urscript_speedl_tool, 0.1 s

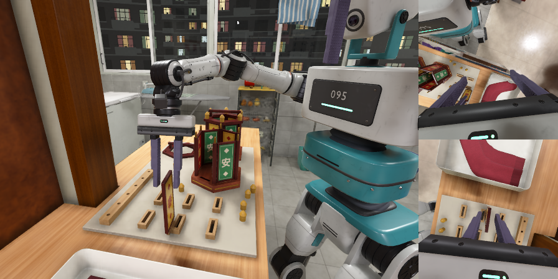R -103 279 459, -2 98 -21, -99 0 11, 38. L 230 -13 323, 0 100 0, 30 0 -95, 128. Base. Camera 442, 0 34 94, 100 -1 0

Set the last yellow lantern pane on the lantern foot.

speedl(in_tool([0.000, 0.000, 0.000, 0.00, 0.00, 0.00]), a=5) # right
rq_move(254) # right
speedl(in_tool([0.000, 0.000, 0.000, 0.00, 0.00, 0.00]), a=5) # left
rq_move(0) # left
set_base([0.000, 0.000, 0.00])
